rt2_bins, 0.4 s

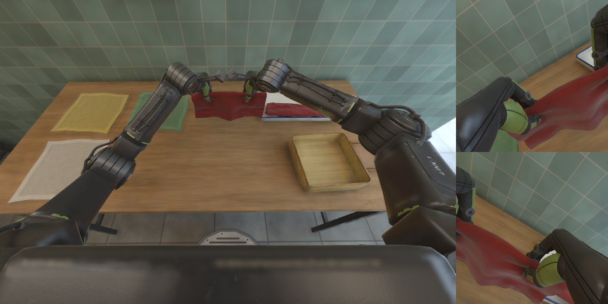R 627 -74 157, 18 14 -97, 98 -1 18, 1, tips 16 32 125, 24 50 126, 7 46 125, -10 43 56, -22 41 51. L 631 76 149, 18 -16 -97, -98 0 -18, 0, tips 16 -35 125, 25 -50 125, 6 -46 124, -10 -43 56, -22 -42 51. Base. Head 0 57. Camera 95 0 585, 54 0 -84, 0 -100 0

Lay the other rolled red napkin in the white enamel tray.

0 128 128 128 128 128 128 255 128 128 128 128 128 128 128 128 128 128 128 128 128 128 128 128 128 128 128 128 128 255 128 128 128 128 128 128 128 128 128 128 128 128 128 128 128 131 114 128 128 128
